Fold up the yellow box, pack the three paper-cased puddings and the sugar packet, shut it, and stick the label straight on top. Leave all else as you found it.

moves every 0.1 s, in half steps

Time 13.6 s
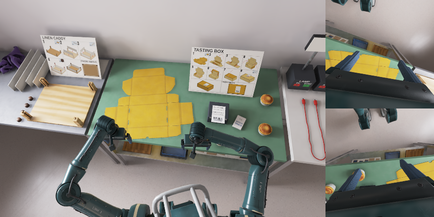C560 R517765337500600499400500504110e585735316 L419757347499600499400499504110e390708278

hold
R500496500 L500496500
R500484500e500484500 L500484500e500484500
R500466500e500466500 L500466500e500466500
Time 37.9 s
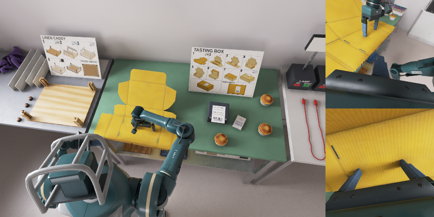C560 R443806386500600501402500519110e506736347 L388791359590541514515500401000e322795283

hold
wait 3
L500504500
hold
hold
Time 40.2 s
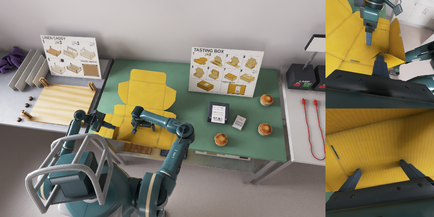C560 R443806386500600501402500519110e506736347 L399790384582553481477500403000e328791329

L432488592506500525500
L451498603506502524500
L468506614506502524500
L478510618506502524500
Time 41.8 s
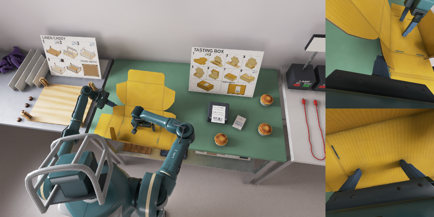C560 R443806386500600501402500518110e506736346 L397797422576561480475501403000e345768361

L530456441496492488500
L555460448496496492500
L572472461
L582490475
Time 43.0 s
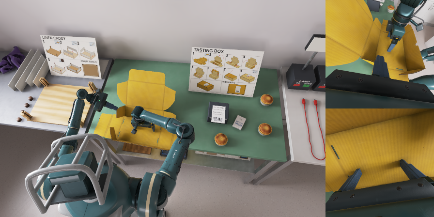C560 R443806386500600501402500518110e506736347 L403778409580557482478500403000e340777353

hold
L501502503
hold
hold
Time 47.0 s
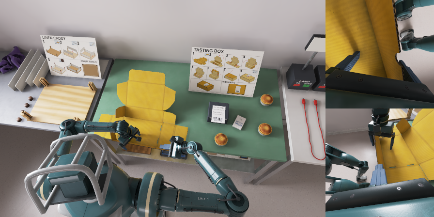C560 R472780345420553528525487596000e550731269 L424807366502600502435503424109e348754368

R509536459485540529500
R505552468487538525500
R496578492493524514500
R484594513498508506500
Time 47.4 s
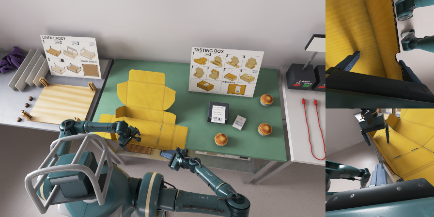C560 R472795340421544542547500588000e550724265 L424807366503600503435504424109e348754368

R486566514
R495522507
R501502503
hold
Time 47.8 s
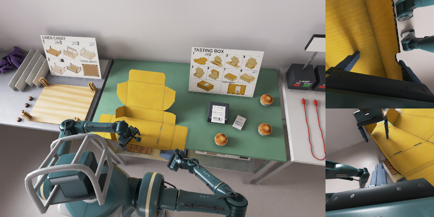C560 R470800341421544542547500588000e550733267 L424807366503600503435504424109e348754368

hold
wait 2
R502500505
hold
hold
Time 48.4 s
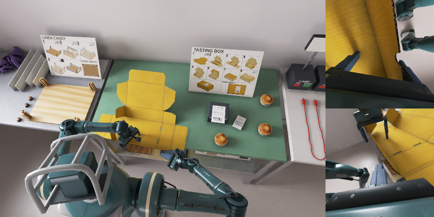C560 R471800341421544542547500588000e550733268 L424807366503600503435504424109e348754368

hold
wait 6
Re498508495 Le509508499
hold
hold
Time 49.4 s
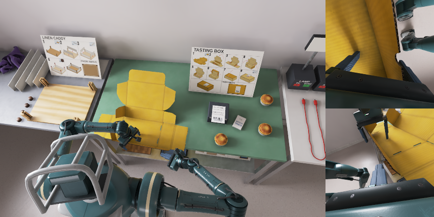C560 R471800341420544542547500588000e550734267 L424807366503600503435504424109e348754368

Re498510495
hold
Re497512490
R511494521500498500500
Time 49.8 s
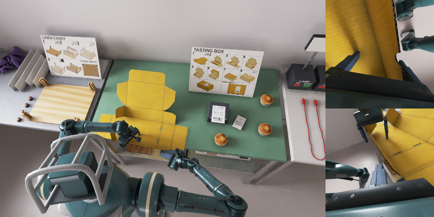C560 R471800342420544542546500589000e549736265 L424807366503600503435504424109e348754368

R528484546498492499500
R523474566500486500500
R501472571500482500500e480600531
R474474569498480499500e474604554
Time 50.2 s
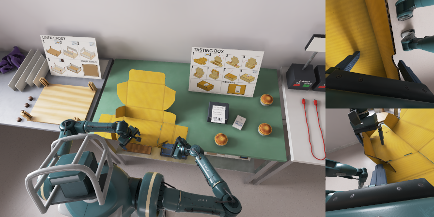C560 R473794355416544532536500593000e547751268 L424807366503600503435504424109e348754368

R454480562498480499500
R435488544500482500500
R423498525500484500500
R441502510500488500500
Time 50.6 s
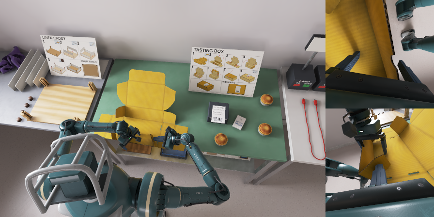C560 R458792363412544520522500598000e540767284 L424807366503600503435504424109e348754368

R475500506
R526496512498500493500
R576488526495502483500
R602484540496500477500
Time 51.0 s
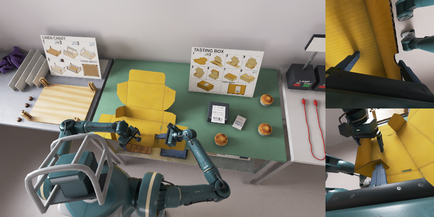C560 R468790367417552519522500598000e540765287 L424807366503600503435504424109e348754368

R605486550496498475500
R595494565494496475500
R582502584494492476500
R574510594496490477500
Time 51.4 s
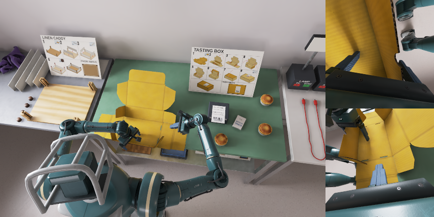C560 R487789382427567513517500599000e540761299 L424807366503600503435504424109e348754368

R572512595498490478500
R560520592498490482500
R542532588498490489500
R518542577500490496500
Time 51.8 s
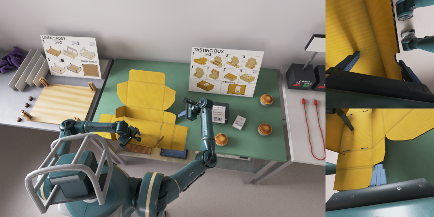C560 R499794401433574506509500600000e529757321 L424807366503600503435504424109e348754368

R496548563501490503500
R480548548501492509500
R462532522501498513500
R452514497502504518500
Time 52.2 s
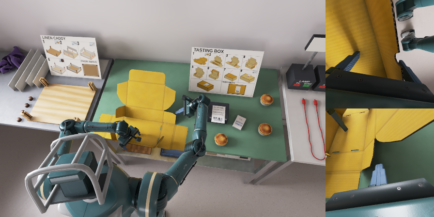C560 R493801408427568504505500600000e517756334 L424807366503600503435504424109e348754368

R464498472503508516500
R474482454501512513500
R469464450501520515500
R456454458501524515500
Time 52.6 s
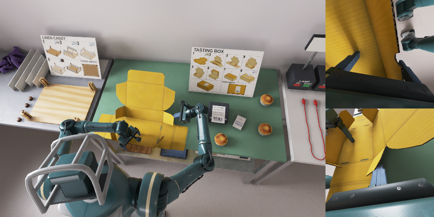C560 R486795398421560514518500598000e527765318 L424807366503600503435504424109e348754368

R436458472501514509500
R421468490
R414486507
R424498517
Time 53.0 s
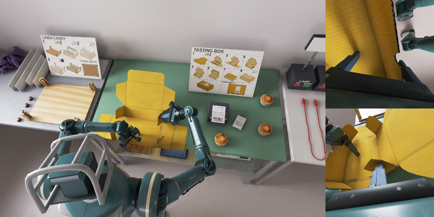C560 R469789397420558518522500598000e528767314 L424807366503600503435504424109e348754368

R455504513
R495500502501502503500
R540488479500506504500
R574476457501508509500
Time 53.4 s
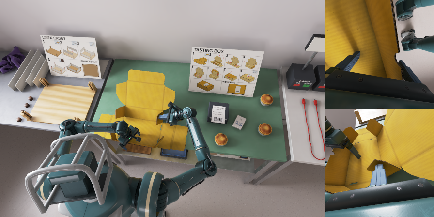C560 R471787394420556520525500597000e529768313 L424807366503600503435504424109e348754368

R586472446504510512500
R577480443506514513500e544496405
R550498440507522515500e534502391
R524514434511526517500e529496376
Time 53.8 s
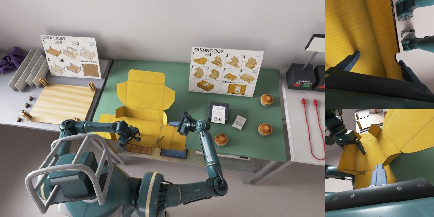C560 R485784381418546535538498592000e539767291 L424807366503600503435504424109e348755368

R510520438511528517500e521486380
R504520444509526516500e512482393
R500522447510524514500e499486404
R499524446510524514500e484502405
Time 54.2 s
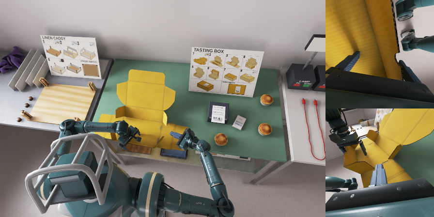C560 R485788368423533555556495582000e541763267 L424807366503600503435504424109e348754368

R499526446509526516500e462526401
R499526444511526517500e438546396
R502528437511528517500e413552385
R504532425512534519500e379550372
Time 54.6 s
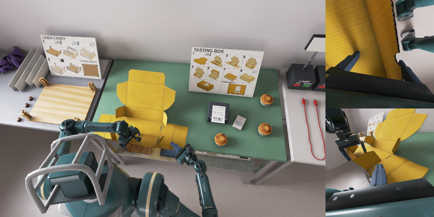C560 R486793354434518573574497568000e528771244 L424807366503600503435504424109e348754368

R504542427514534520500e358546388
R502556443515526516500
R502568467512516513500
R499576485509506510500
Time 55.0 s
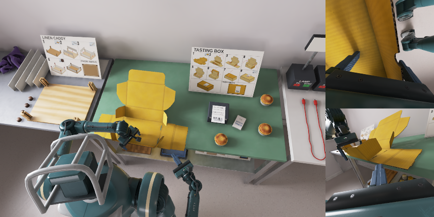C560 R486805342447503585585500553000e500781226 L424807366503600503435504424109e348754368

R497560497506500507500
R497530503503498503500
hold
hold
hold
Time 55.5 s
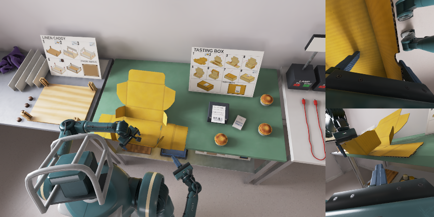C560 R486811342446500584584500554000e495785229 L424807366503600503435504424109e348754368

R488498526
R476496549
R470496557
R472492554
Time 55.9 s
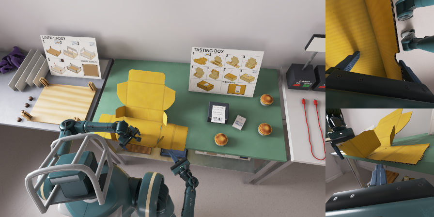C560 R481810350446500584584500554000e496789234 L424807366503600503435504424109e348754368

R480468537496496499500
R487444523493490495500
R489442530488480491500
R486450544485470488500
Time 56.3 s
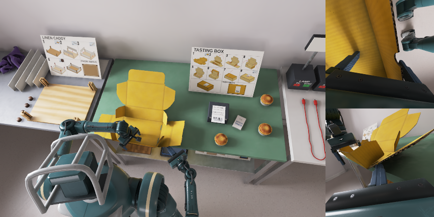C560 R478801357439506579579500561000e510786240 L424807366503600504435504424110e348754368

R480458542487462489500
R474464529489458490500
R484478515494474493500
R495492507499492497500
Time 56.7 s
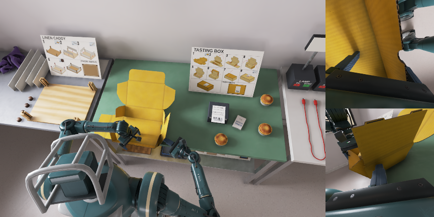C560 R474793364422517560561500579000e529778257 L424807366503600504435505424110e348754368

hold
hold
R504504523496492494540
R509506546492484486540
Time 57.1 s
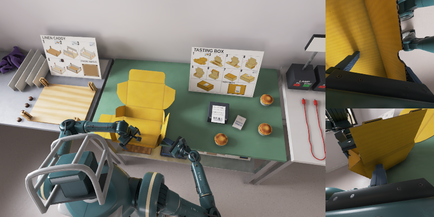C560 R474794365421520557559500581000e530778260 L424807366503600504435505424110e348754368

R513508558491480484540
R511508555489480483540
R511506555489482483540
R513506558491482484540
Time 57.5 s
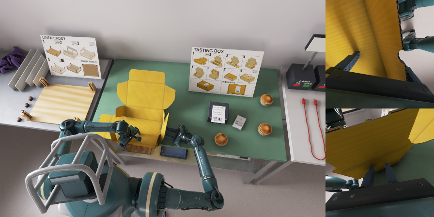C560 R476795377416534543545499589035e534776280 L424807366503600504435505424110e348754368

R513506558494484487540
R511506557495486492540
R510504559496488494540
R512502560500488496540
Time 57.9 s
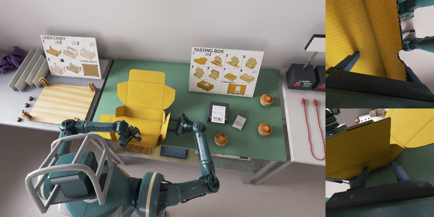C560 R479796389414541530533500594071e531776298 L424807366503600504435505424110e348754368

R514504561499488497539
R514504561499490497500 L496520494491502507500
R512502560499490497500 L492520497491510507500
R508500552500490500500 L489520502491520507500
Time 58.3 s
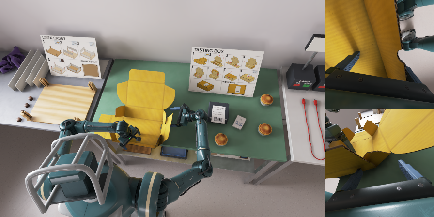C560 R482796402412543521524500597107e524772316 L424807366503600504433505426110e348754368

R491486524502494507500 L488520504491524507500
R477470494505500517500 L490520505493524508500
R476458474505502521500 L490522505493524508500
R481452465503500520500 L488520504493524508500
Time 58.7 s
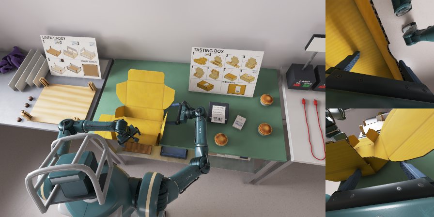C560 R479790402408534520521499598110e523772316 L423807368503600504422505438109e346753368

R486454458502500518500 L488520504491524507500
R487458455503500516500 L487520506493524508500
R488464453503500514500 L487520506493524508500
R486472450501500513500 L487520506493522508500
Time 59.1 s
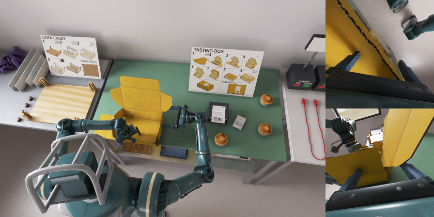C560 R476780392405523521522500598110e527776306 L422807370504600503412505452110e344752368

R486476446501498513500 L489520502495514509500
R483482447504498512500
R470492472503500510500 L491520497494502511500
R456502497
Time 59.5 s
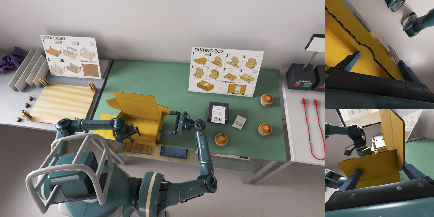C560 R473776383404514523523499597110e529778296 L421807371504600503410505458110e344752368

R449514507
R450526507498496499500
R459538506
R469548503
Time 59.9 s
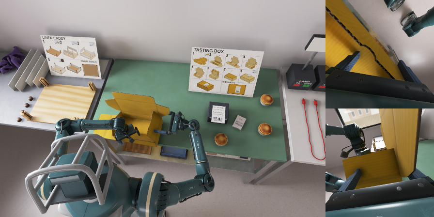C560 R465778384403513522522499597110e526781298 L420807371504600503410504457109e343752368

R478552502
R483552500
R490540498
hold
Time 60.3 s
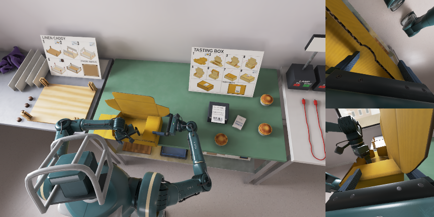C560 R462784385403512522522499597110e523783298 L420807371504600503410504458109e344752368

hold
hold
hold
hold
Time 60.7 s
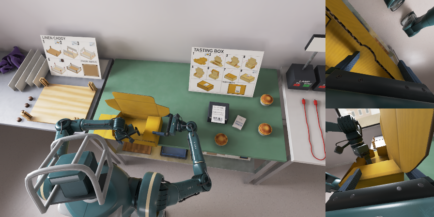C560 R462785385403512522522500597110e523783299 L420807371504600503410504458109e344752368

hold
L502474490495486509500
L504426484493472508500e520466514
L506392489496480505500e519448518
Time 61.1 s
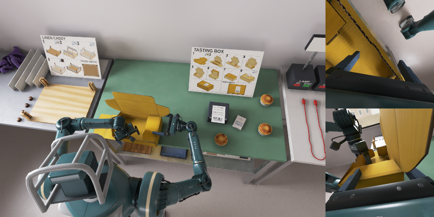C560 R462785385403512522522500598110e523783298 L421800369501600501415502448110e345749369

L503392497499496504500e520442516
L521412508505512504500
L542436518514524503500e550444514
L560466522519536505500e560444511
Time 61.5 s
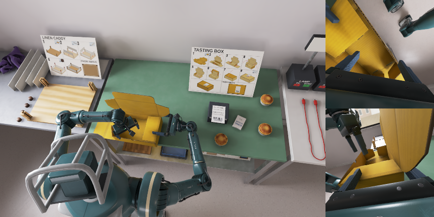C560 R462785385403512522522501598110e523783298 L426780371500600506411502454110e352736373

L569486528524542505500e568458506
L574494531525542503500e568470502
L574496531524542505500
L576494530526542505500
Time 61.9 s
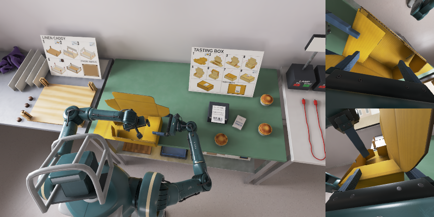C560 R462785385403512522522501598110e523784299 L441778377500597523401504485110e367729373

L577492528526544503500
L577494528525544503500
L571494528523540502500
L542496518515524501500
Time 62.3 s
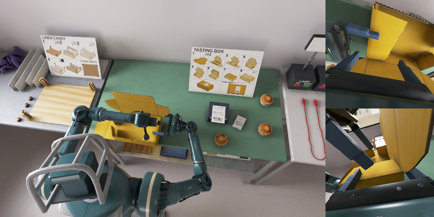C560 R462785385403513522522501598110e523784299 L458776383507592539402500518110e380726371

hold
L502500501501502498500
hold
hold
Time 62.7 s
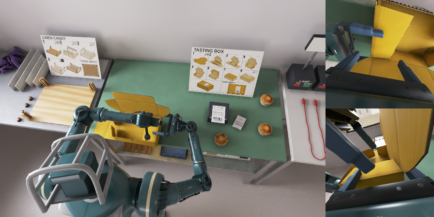C560 R462785385403513522522501598110e523784299 L460776384509591541402500522110e380725371

L499502502
hold
L500502500500500500460
L500502500500500500460
L500500500500500500460
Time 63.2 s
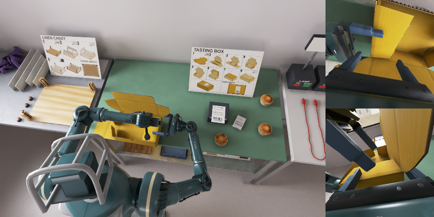C560 R462785385403513522522501598110e523784299 L460776384509591541402500522095e380726371

L500500500500500500460
L500500500500500500466
hold
hold
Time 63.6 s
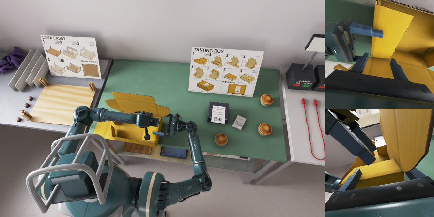C560 R462785385403513522522501598110e523784299 L460776384509591541402500522059e380726371

hold
hold
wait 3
L506510500
L518528498500498500500
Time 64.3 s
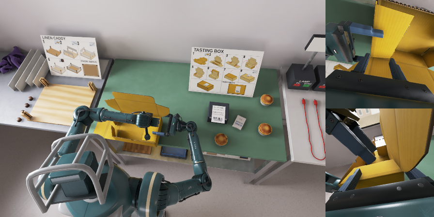C560 R462785385403513522522501598110e523784299 L460776384509591541402500522056e381726371

L521540495
L517544495e515516495
L511544500
L504546501
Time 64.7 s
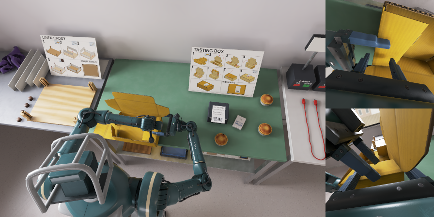C560 R462785385403513522522501598110e523783298 L464786383509591541402500521056e385730370

R515506495502498494500 L500538500
R543492488500498489500 L498520499
R575484481498500478500
R598480477495498466500
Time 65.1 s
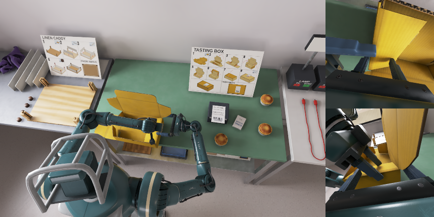C560 R471783382404521521521501598110e529779296 L464790383509591542402500521056e385733369

R600482477491498454500 L500514500
R586482481489500445500 L499534502
R561486486491500454500 L499550502
R528494493496500477500 L500556500
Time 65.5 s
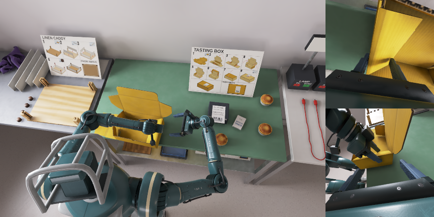C560 R489779377418554518521500598110e540764294 L464796383509590542402500521057e385736369

L501544498
R499502502 L500522500
hold
L499502502500500500497
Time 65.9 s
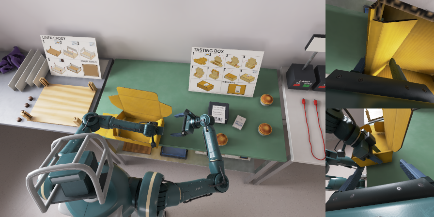C560 R490779377419556517521500598110e540763295 L464802383509590542402500521057e385739369

L499502502500498500496
hold
hold
hold
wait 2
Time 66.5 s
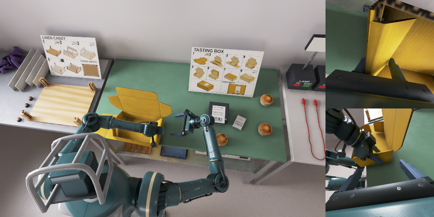C560 R490779377419556517521500598110e540763295 L464802383509590542402500520054e385740368

L500498500500500500503
R499502497 L501498498
L501498498e502490501
L501498498500500500497
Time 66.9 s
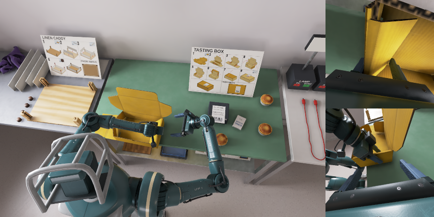C560 R489779377419556517521500598110e540763294 L464802383509590542402500520057e386739369

hold
hold
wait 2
L504500500498500499490
L509500499498500499490
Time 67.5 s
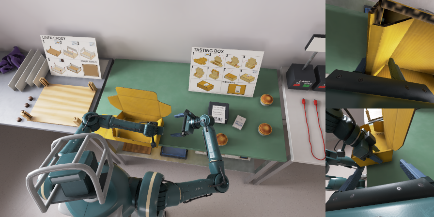C560 R489779377419556517521500598110e540763294 L464802383509591541402500521046e386738369

L511500498500500500490
L512502496500500500490
L510502497500500500490
L510500497500500500490
